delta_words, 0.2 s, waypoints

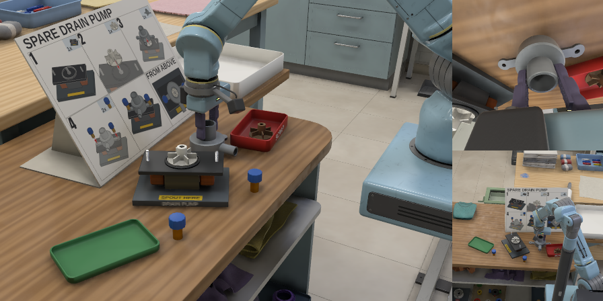R -45 497 1048, -1 100 1, 51 0 86, 36. Camera 547, 0 46 89, 100 -1 0

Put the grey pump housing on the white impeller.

R left 1 up 16 near 2 cw 1 close 36
